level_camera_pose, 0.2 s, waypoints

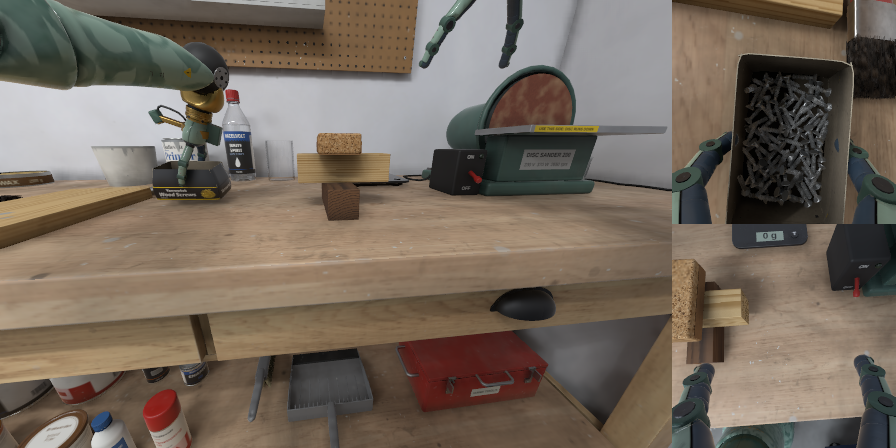R 153 -96 311, -3 85 52, 99 -3 10, 83, tips 0 -50 96, 0 49 97. L -265 50 418, -38 92 11, -11 -16 98, 61, tips 0 38 99, 0 -34 98. Camera 982, 0 33 94, 100 0 0
R538476328497585552599497510083t500500500i500500500 L434513354462592511489484598061t500500500i500500500

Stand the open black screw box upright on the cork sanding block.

R539476328 L441502354465592519511484598047t500484500i500534491
